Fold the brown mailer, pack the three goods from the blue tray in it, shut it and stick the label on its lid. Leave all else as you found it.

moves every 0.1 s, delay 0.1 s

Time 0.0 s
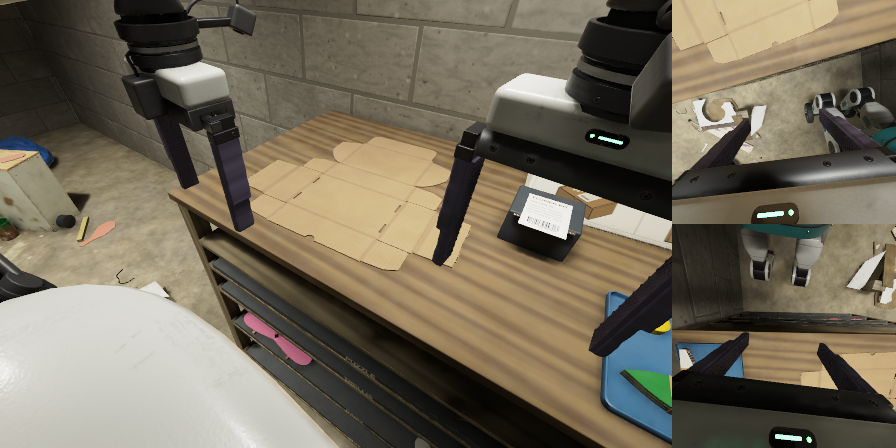C540 R537558294500600500427500568128e584502236 L455563335500600500574500432128e388508304 E543540

hold
R500497500 L500497500
R500491500e500491500 L500491500e500491500
R500486500e500485500 L500486500e500485500
R500487500e501486500 L500487500e500485500
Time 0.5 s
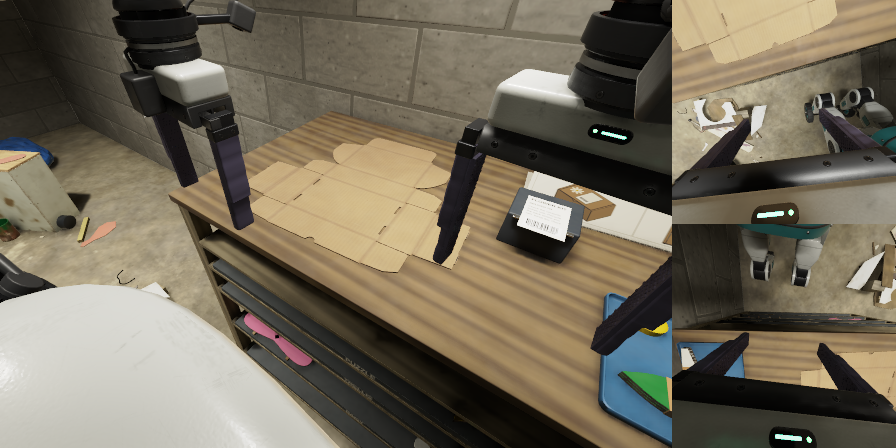C540 R537558294500600500427500568128e583503236 L455562335500600500574500432128e388509304 E543541

R500493500e501492500 L500493500e500492500
hold
hold
hold
hold
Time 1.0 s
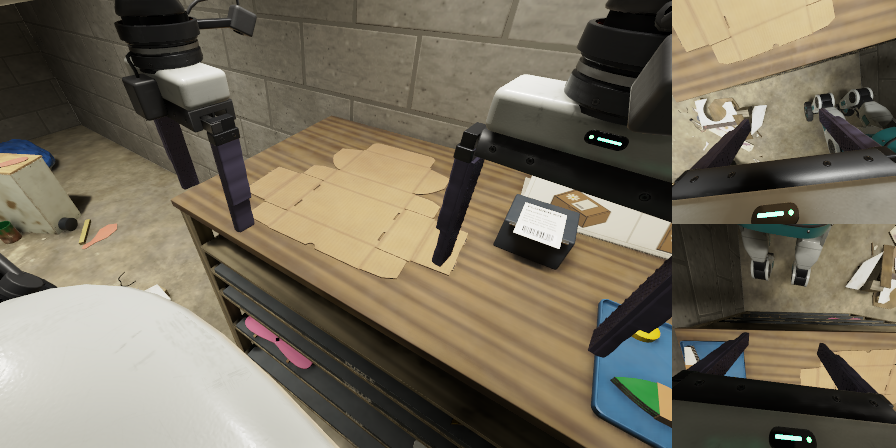C540 R537558294500600500427500568128e584502236 L455563335500600500574500432128e388508304 E543540

B500500501
B500500505
B500500512
B500500519
B500500527
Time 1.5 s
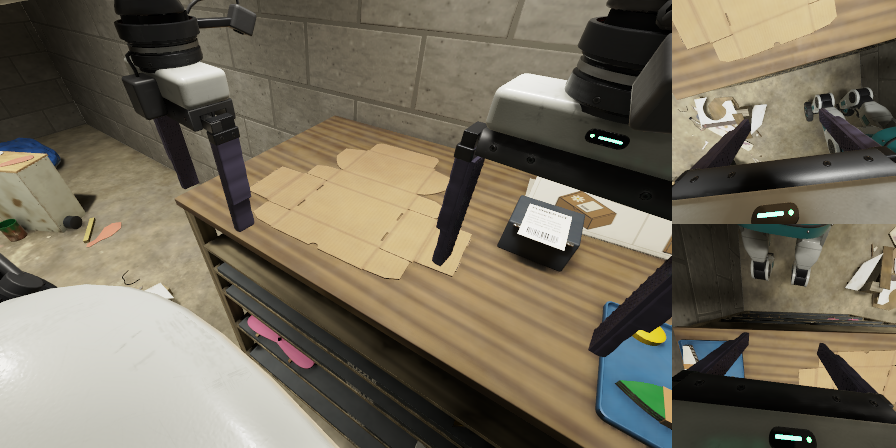C540 R537558294500600500427500568128e584502236 L455563335500600500574500432128e388508304 E543540

L499500500 B500500534
R499500500 B500500540
B500500546
B500500553
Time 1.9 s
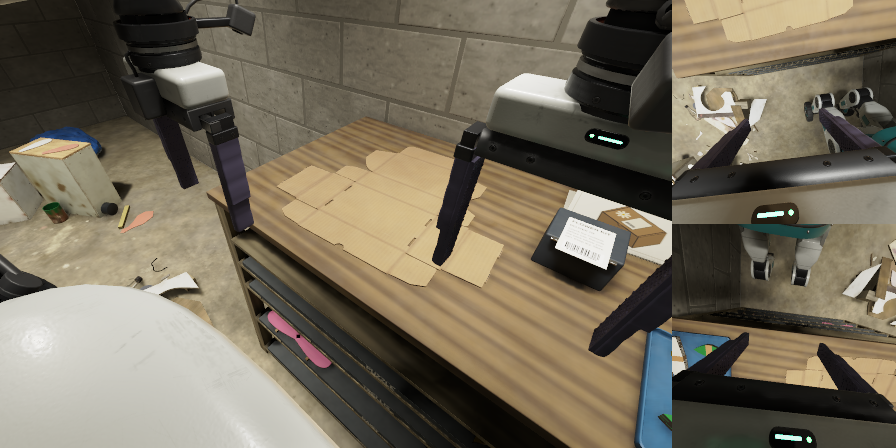C540 R537558294500600500427500568128e583502236 L455563335500600500574500432128e387508304 E543540

B499500559
L499500500 B499500563
B500500567
B500500571
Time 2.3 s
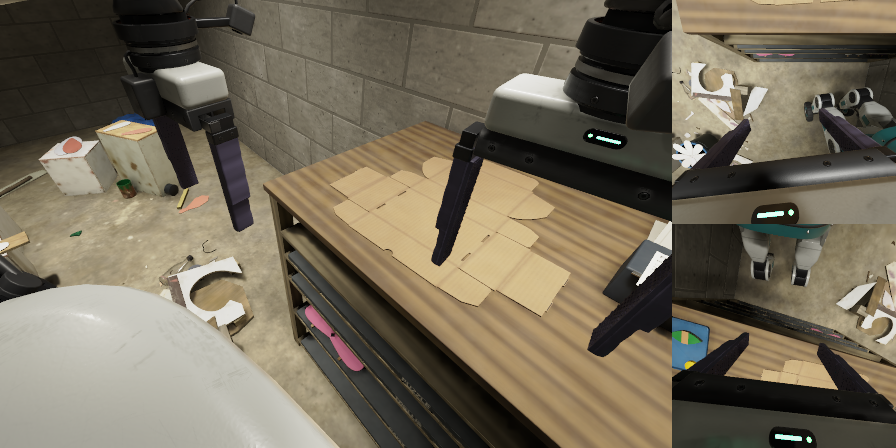C540 R537558294500600500427500568128e583502236 L454563335500600500574500432128e387508304 E543540

R500500501 B500500575
L499500499 B500500577
B500500579
B499500580
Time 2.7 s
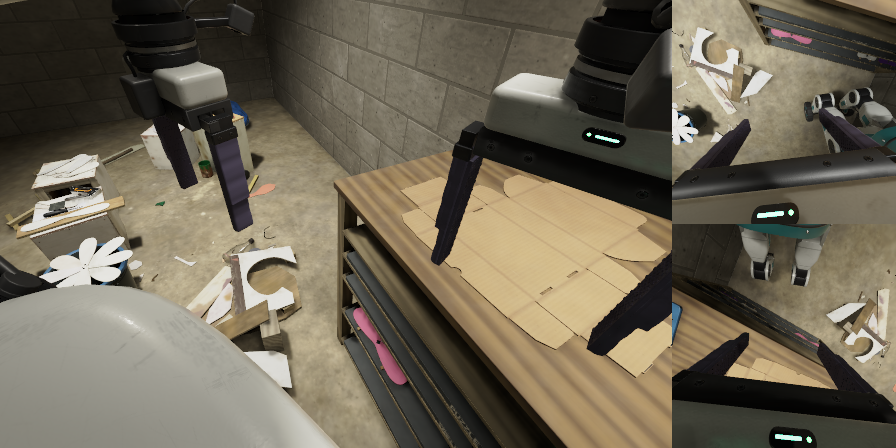C540 R537558294500600500427500568128e583502236 L454563335500600500574500432128e387508304 E543540

B499500581
B500500581
B500500580
B500500579
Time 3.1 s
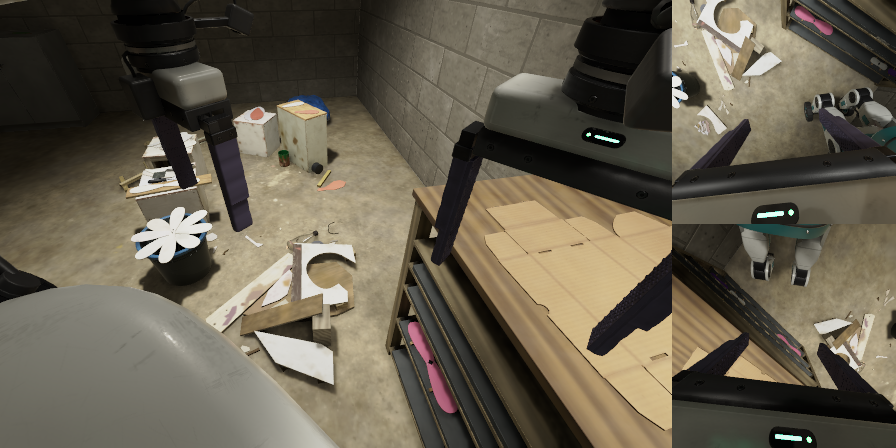C540 R537558294500600500427500568128e583502236 L454563335500600500574500432128e387508304 E543540

B500500577
B500500574
B499500570
B499500566
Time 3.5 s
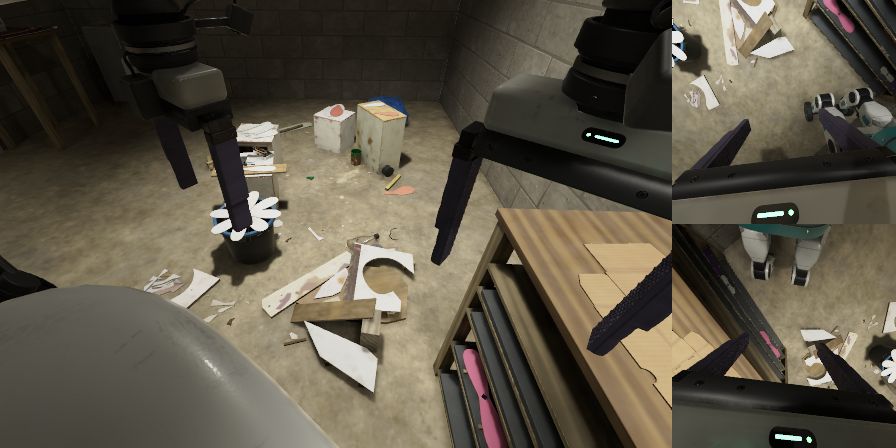C540 R537558294500600500427500568128e583502236 L454563335500600500574500432128e387508304 E543540

L500500500 B500500562
B500500557
B500500551
B500500545
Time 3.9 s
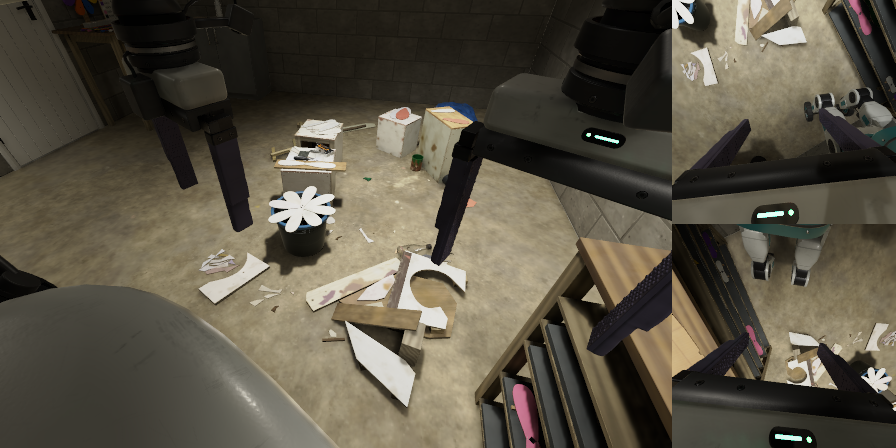C540 R537558294500600500427500568128e583502236 L454563335500600500574500432128e387508304 E543540

B500500538
L501500500 B500500532
R501500499 B500500525
B500500518
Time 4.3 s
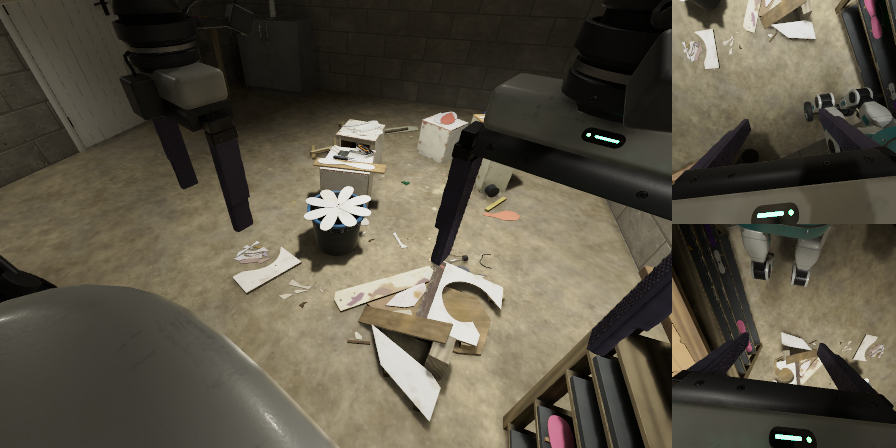C540 R537558294500600500427500568128e583502236 L455563335500600500574500432128e387508304 E543540

L501500500 B500500510
B501500503
B507500500
B518500500
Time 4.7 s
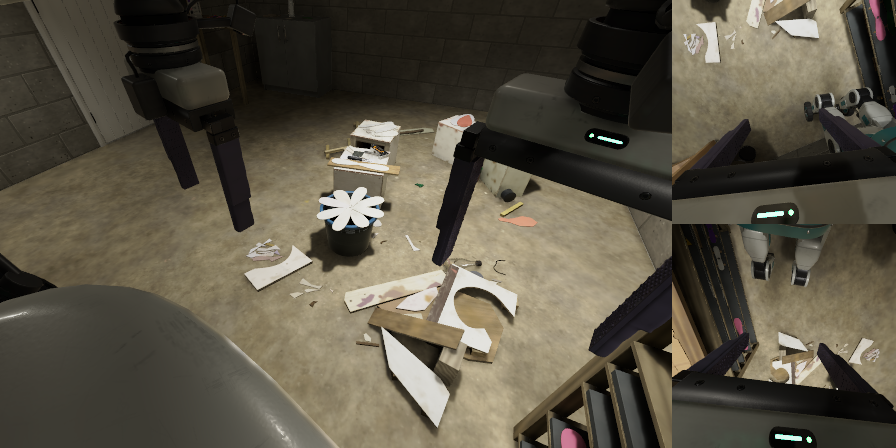C540 R537558294500600500427500568128e584502236 L455563335500600500574500432128e388508304 E543540

B530500500
B540500500
B548500500
B555500500
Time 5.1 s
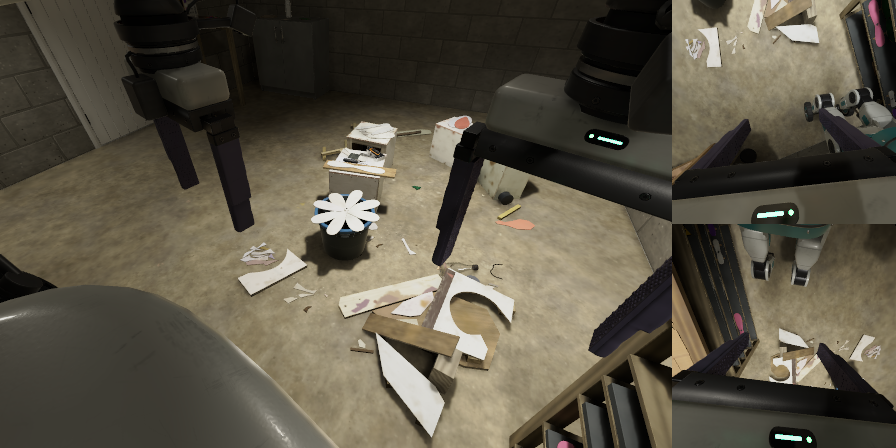C540 R537558294500600500427500568128e584502236 L455563335500600500574500432128e388508304 E543540

B560500500
B563500500
B564500500
B563500500
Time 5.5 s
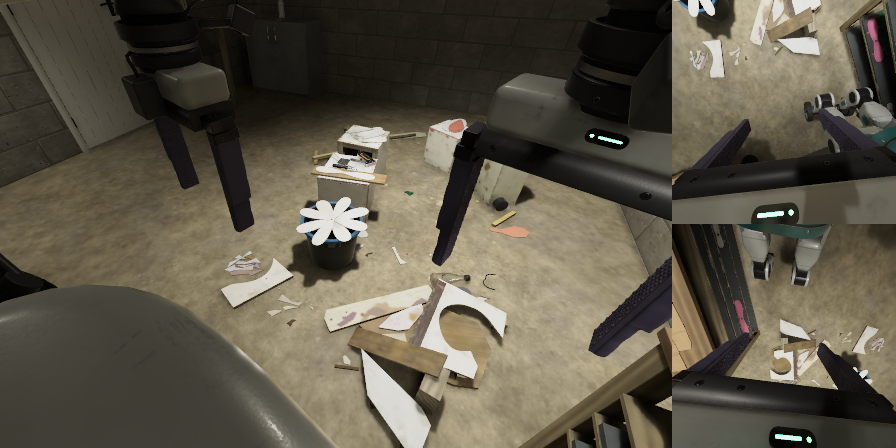C540 R537558294500600500427500568128e584502236 L455563335500600500574500432128e388508304 E543540

B560500500
B555500500
B548500500
B540500500
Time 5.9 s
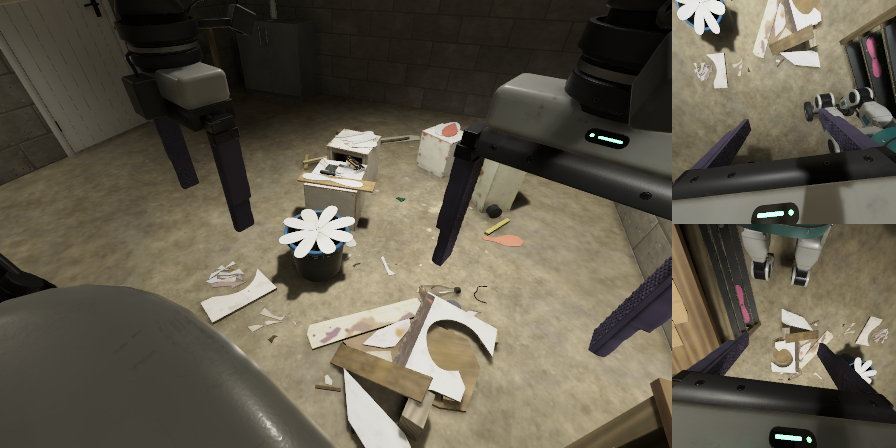C540 R537558294500600500427500568128e583502236 L455563335500600500574500432128e387508304 E543541

B530500500
B520500500
B509500500
B501500497
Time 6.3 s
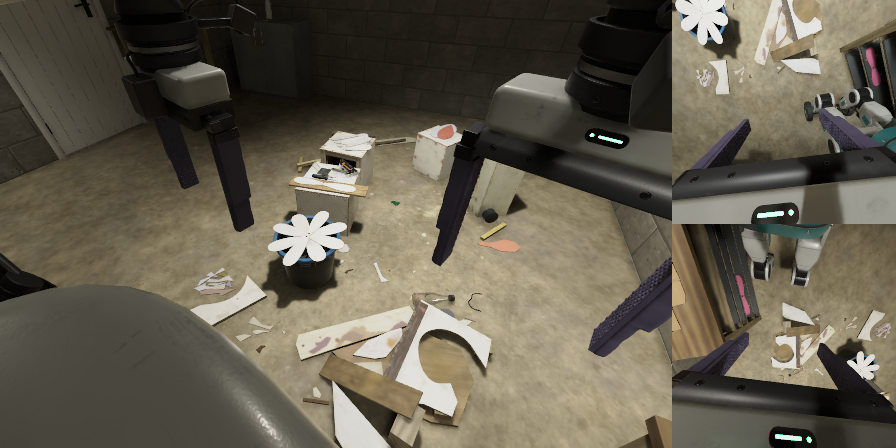C540 R537558294500600500427500568128e583502236 L455563335500600500574500432128e387508304 E543541

B499500491
B500500484
B500500477
L501500501 B500500469
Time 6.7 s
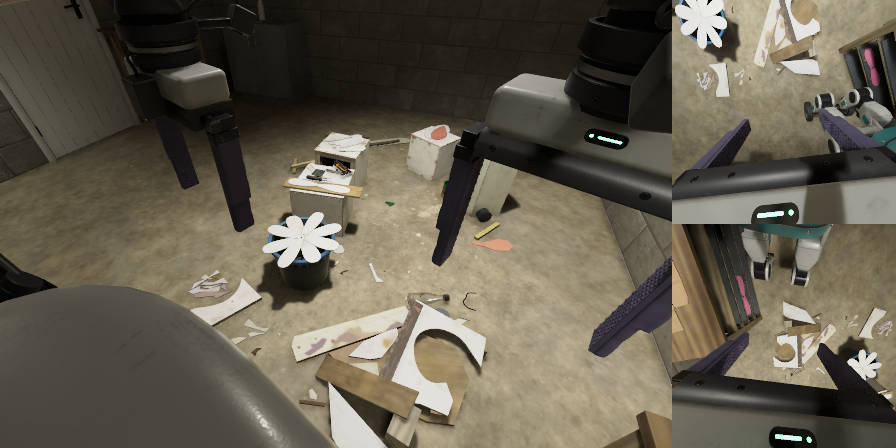C540 R537558294500600500427500568128e584502236 L455563335500600500574500432128e388508304 E543540

R501500499 B501500462
L501500500 B501500456
B500500451
B500500445
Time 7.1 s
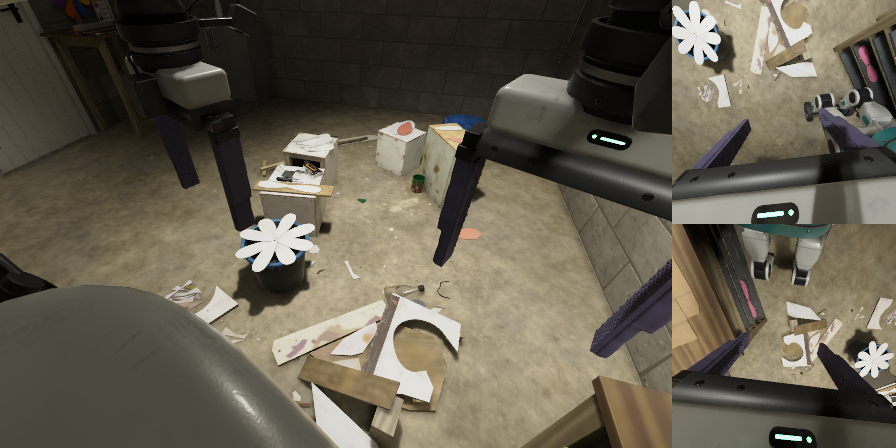C540 R537558294500600500427500568128e584502236 L455563335500600500574500432128e388508305 E543540

B500500439
L501500500 B500500435
B500500431
B500500427
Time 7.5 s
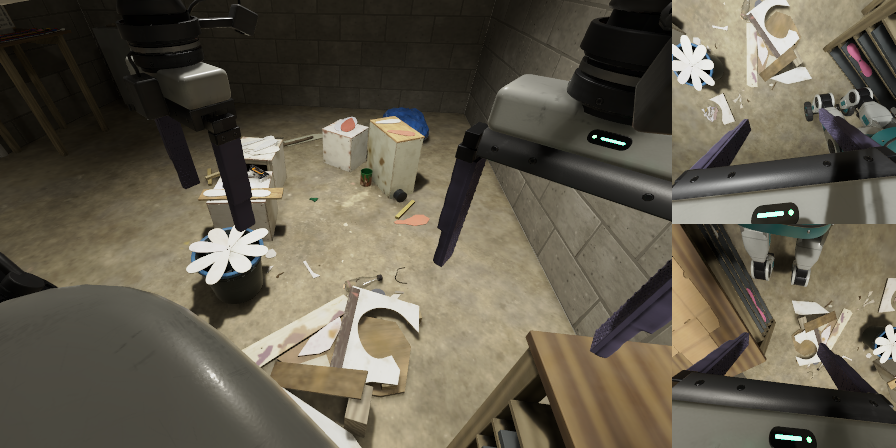C540 R537558294500600500427500568128e584502236 L455563335500600500574500432128e388508305 E543540

B500500424
B500500422
B500500420
B500500419
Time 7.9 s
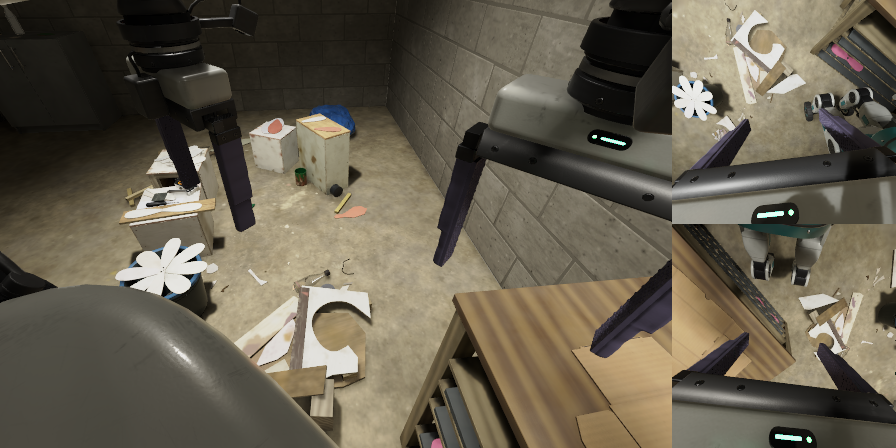C540 R537558294500600500427500568128e584502236 L455563335500600500574500432128e388508305 E543540

B500500418
B500500419
B500500420
B500500422
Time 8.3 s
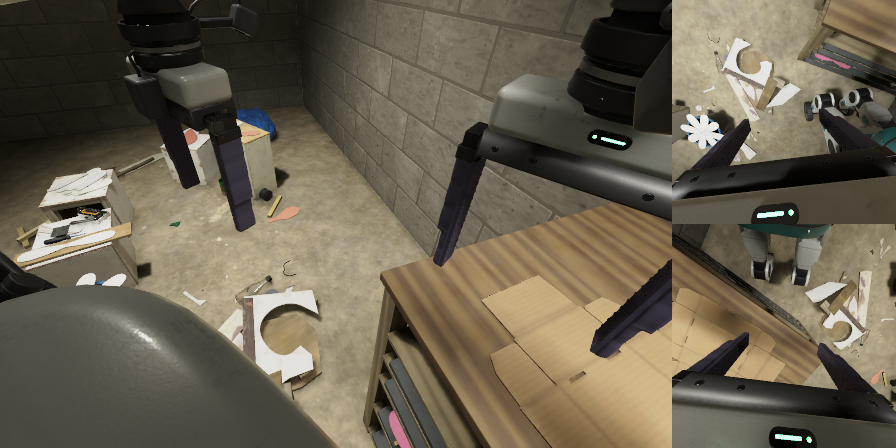C540 R537558294500600500427500568128e584502236 L455563335500600500574500432128e388508305 E543540

B500500424
B500500426
B500500430
B500500434
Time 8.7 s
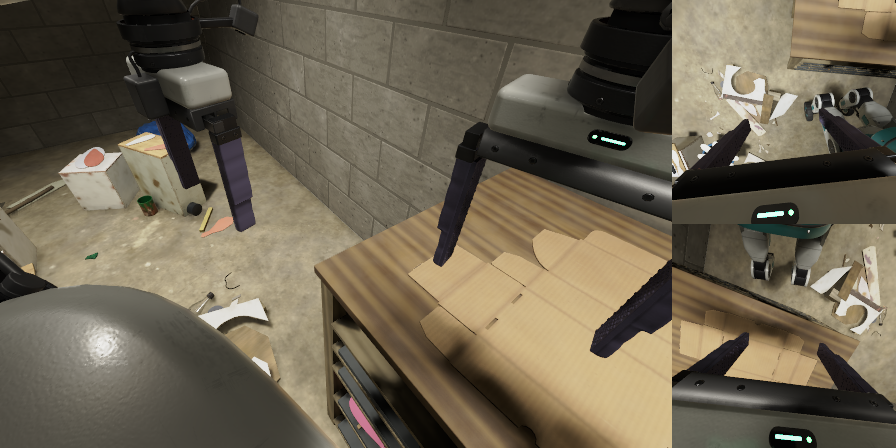C540 R537558294500600500427500568128e584502236 L455563335500600500574500432128e388508305 E543540

B500500439
B500500444
B500500450
B500500455
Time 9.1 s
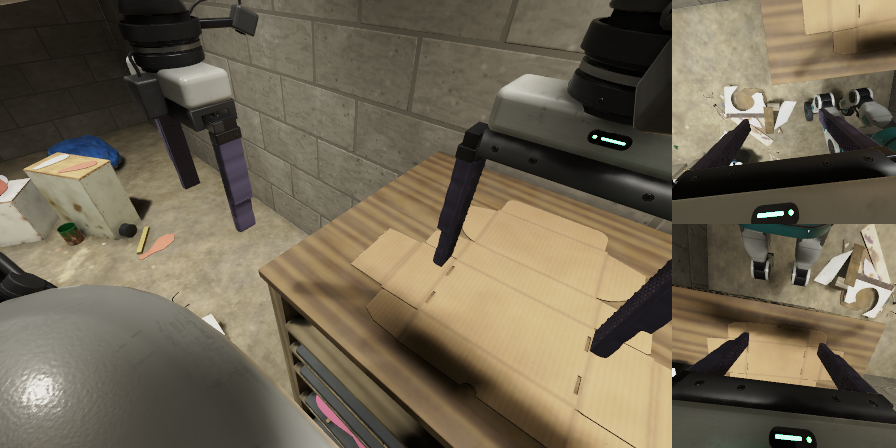C540 R537558294500600500427500568128e584502236 L455563335500600500574500432128e388508305 E543540

B500500462
L499500500 B500500469
B500500476
R499500500 B500500482
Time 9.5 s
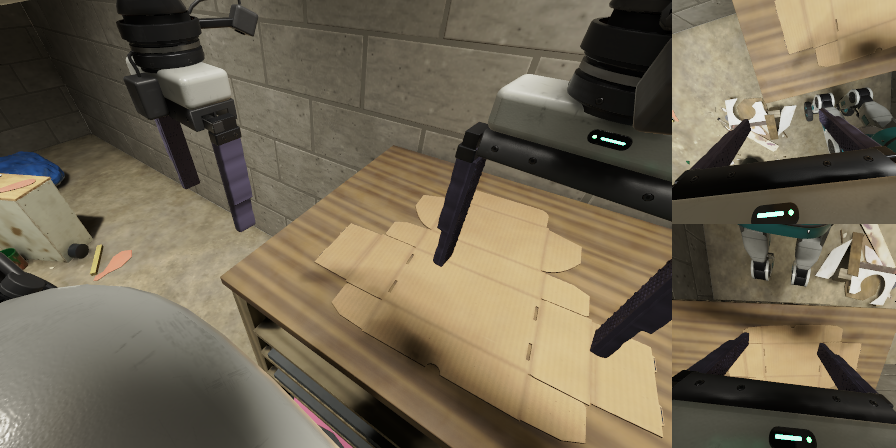C540 R537558294500600500427500568128e584502236 L455563335500600500574500432128e388508305 E543540

L499500500 B500500489
hold
hold
hold
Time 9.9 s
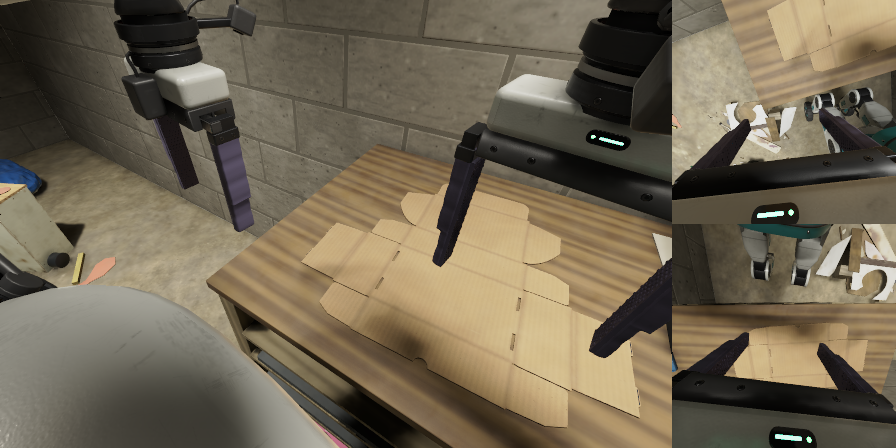C540 R537558294500600500427500568128e584502236 L455563335500600500574500432128e388508304 E543540

E488502
E463508
E429515
E399521
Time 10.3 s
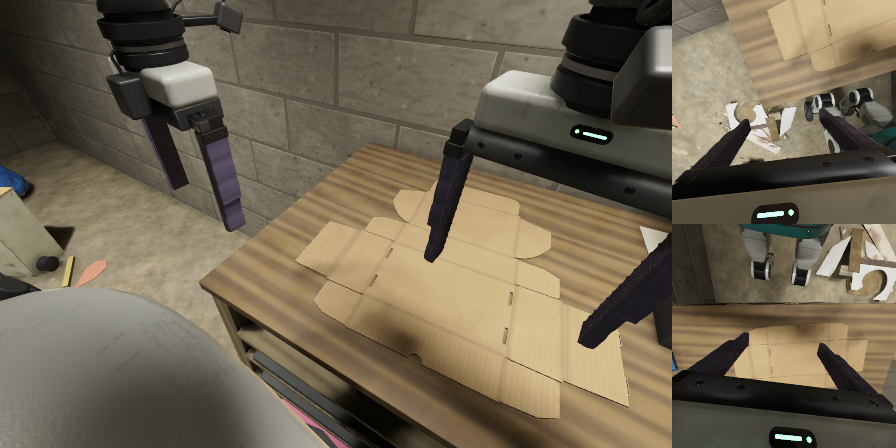C541 R533558296500600500423500564128e583502241 L449562333500600500577500436128e384508299 E540541

E381525
E379525
E394522
E423516
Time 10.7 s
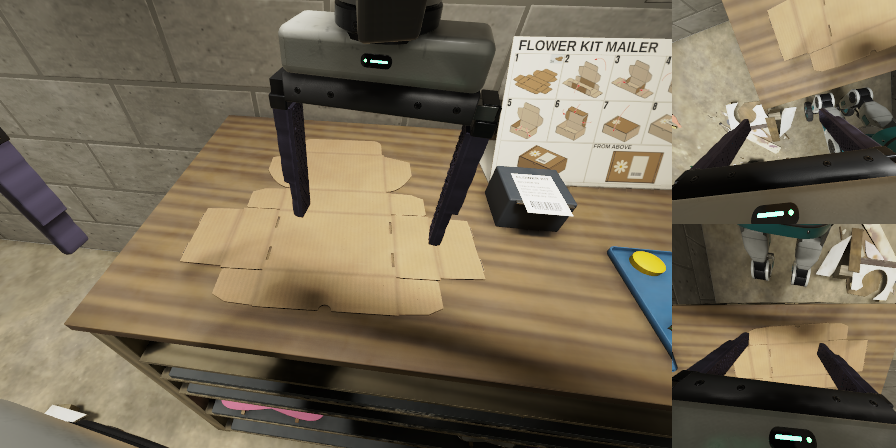C547 R499556307500600500402500521128e569500280 L407560301500600500598500479128e365506240 E512547

hold
hold
hold
hold
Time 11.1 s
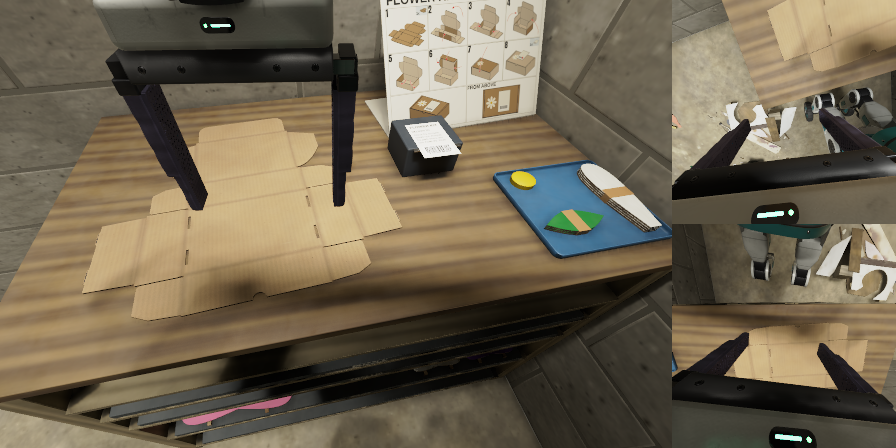C550 R479555305500600500400500495128e553499298 L392559276500600500600500505128e367505206 E497550

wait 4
L501501500
L501502500500500499500
L502503500501500497500e497508499
L503504500501500496500e496512499
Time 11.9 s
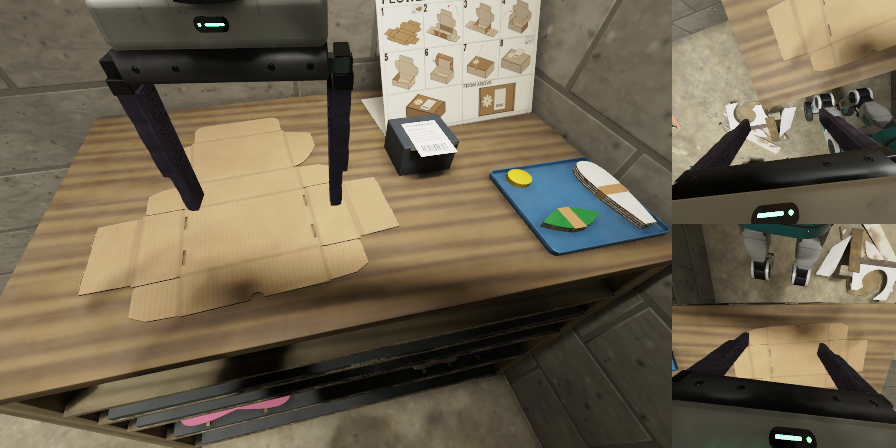C550 R479555305500600500400500495128e553499299 L392560275500600500600500506128e367505206 E497550

L504505500501500496500e496512499
L505506501501500495500e495515500
L507508501501500494500e494518501
L509509502501501494500e494518502
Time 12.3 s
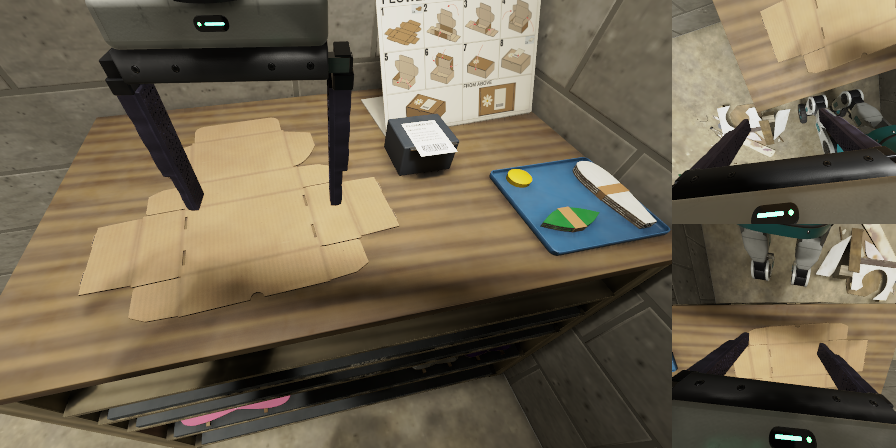C550 R479555305500600500400500495128e553499299 L394562276507600502600492506128e365511205 E497550

L511508503501502494500e494519506
L514508504501502493500e493523506
L516508505501503493500e494522511
L518508506501505494500e494521513
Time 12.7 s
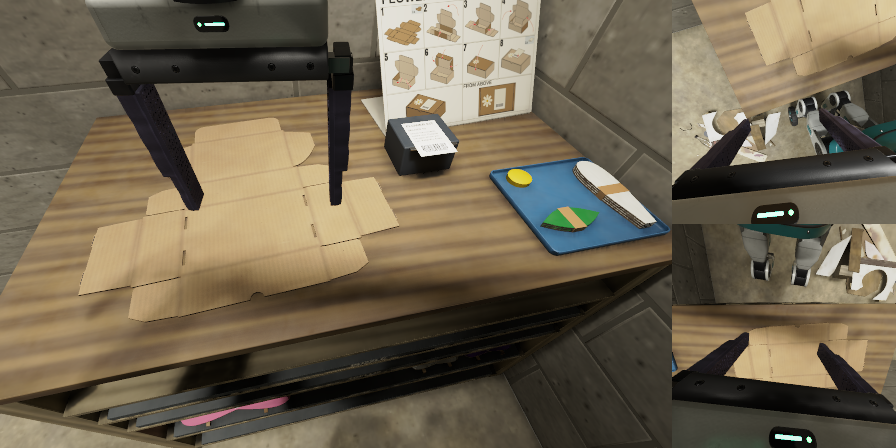C550 R479555305500600500400500495128e553499299 L399566277518598503598482503128e362520207 E497550

L520507507501506494500e495519517
L522505507501507495500e495517519
L523504507501508496500e495515521
L522502508501508497500e497511523
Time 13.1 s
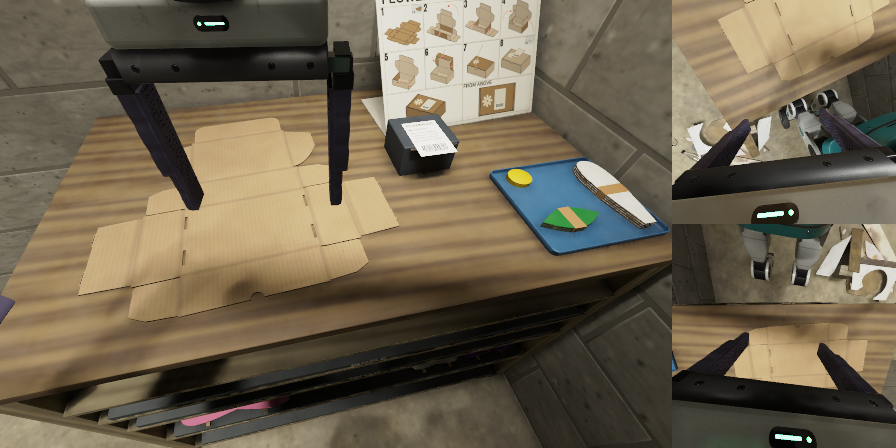C550 R479555305500600500400500495128e553499299 L408569280527596503596474494128e360529214 E497550

L522501507501509498500
L521500506501510500500
Re499500500 L519500505501509502500e501500526
L517499505500509503500e503494524
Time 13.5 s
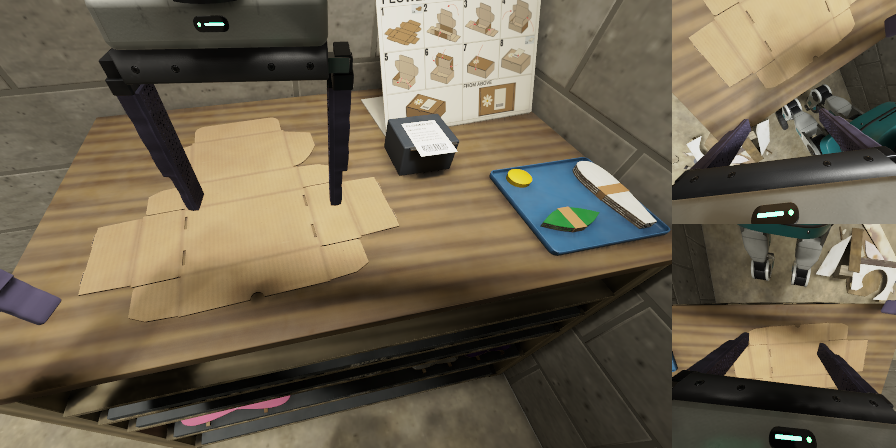C550 R479555305500600500400500495128e553499299 L417569283529596500594472480128e359533225 E497550

L516497504501509504500e504490525
L513497503501508505500e505486521
L509498502501507506500e505486519
L506497502501506507500e505485517
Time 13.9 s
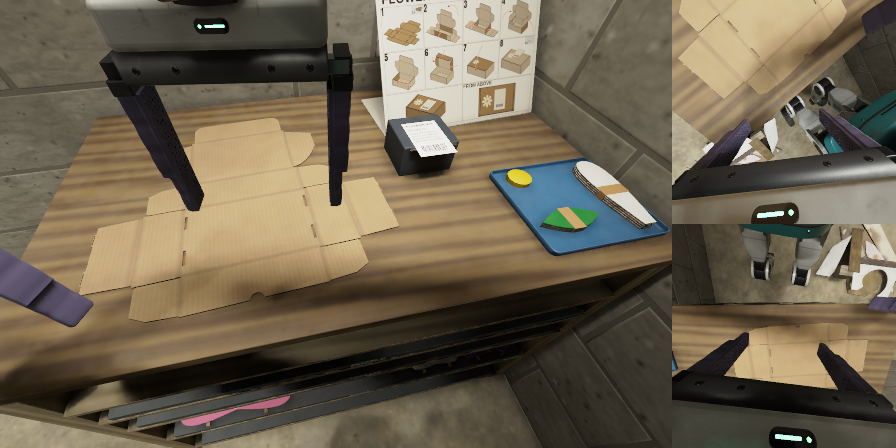C550 R479555305500600500400500495128e553499299 L424569285523597497592478468128e360529236 E497550

L504497502501505507500e505484514
L502496502501505507500e505482511
L500497501501504507500e506482509
L499497501501502507500
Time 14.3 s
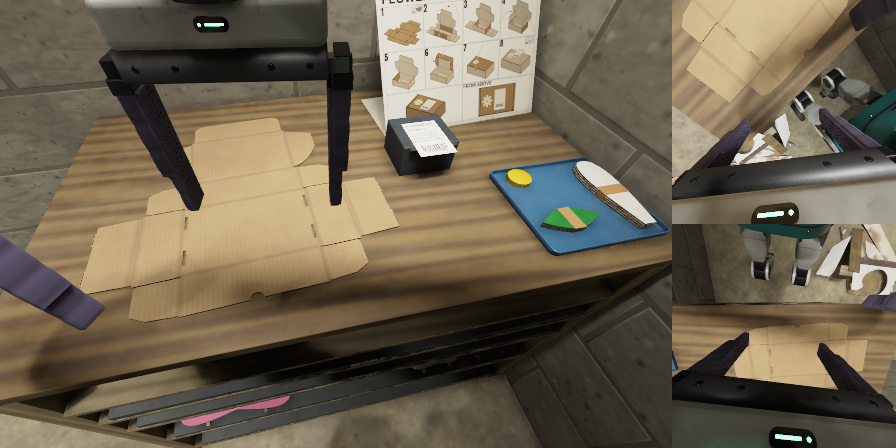C550 R479555305500600500400500495128e553499299 L426567286511599497591489460128e362522242 E497550

L498497500501502506500e505486505
L498497500501502505500
L498497501501501504500e504489502
L498498501500500503500
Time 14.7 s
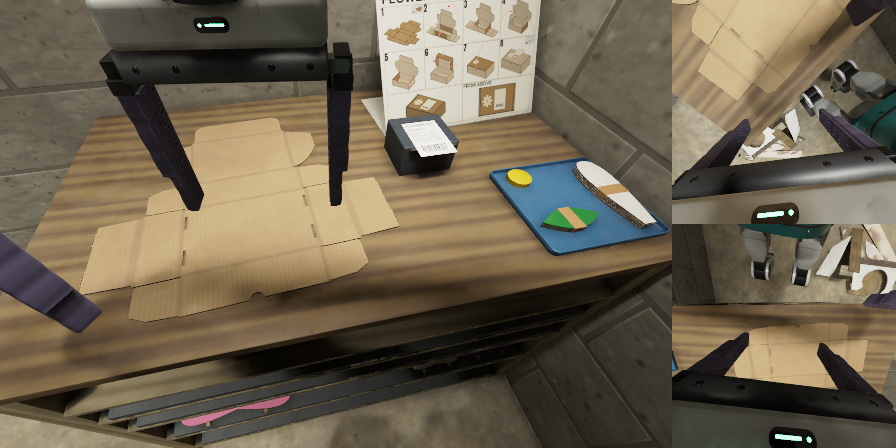C550 R479555305500600500400500495128e553499299 L425566286501600498590498457128e364516245 E497550

L499499500500500502500
L499500500
hold
hold
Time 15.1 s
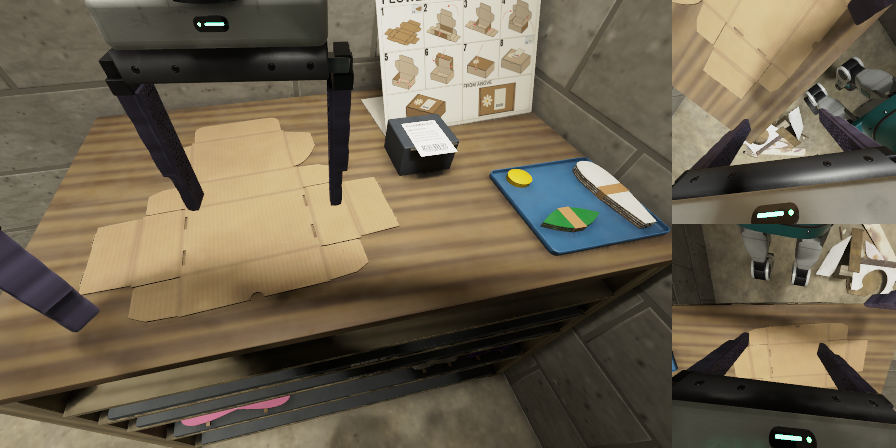C550 R479555305500600500400500495128e553499299 L424565286498600499590501456128e365513245 E497550

hold
R500502507496507503460 L517500505500508500460
R499504514492513506460 L534500510499515500460e519478530
R500505518491515506460 L541502513499517501460e524476535
R499505518492515506500 L539504513500517500500e526482534
